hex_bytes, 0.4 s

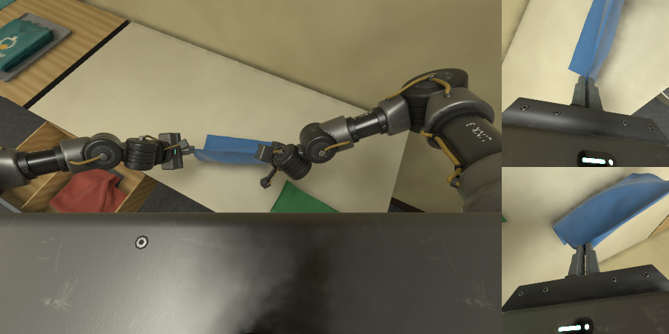R 43 665 349, -31 78 54, -90 -43 10, 4. L -211 664 363, 38 78 49, 5 51 -86, 4. Base. Head 0 66. Camera 996, 0 91 41, 100 0 0

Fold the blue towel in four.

98778482584C7C47E0EF97D29998338257A0818F1A800800800800800
